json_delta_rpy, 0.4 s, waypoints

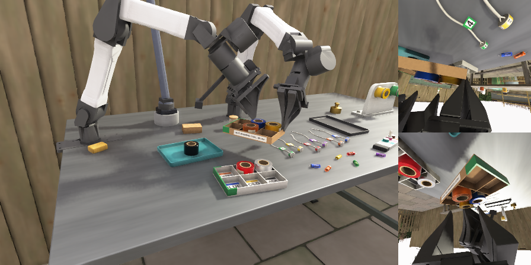R 387 90 135, 30 62 -73, -92 40 -4, 55. L 437 186 92, 29 -65 -71, 92 38 2, 1. Camera 894 -368 335, -80 47 -37, 50 87 2

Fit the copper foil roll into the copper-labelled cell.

{"right": {"position": {"x": 2.2, "y": 3.9, "z": -4.8}, "rotation": {"roll": 0.9, "pitch": -0.8, "yaw": 0.2}}, "left": {"position": {"x": -0.2, "y": 0.0, "z": -0.2}, "rotation": {"roll": 0.0, "pitch": 0.1, "yaw": 0.0}, "grip": 0.00}}
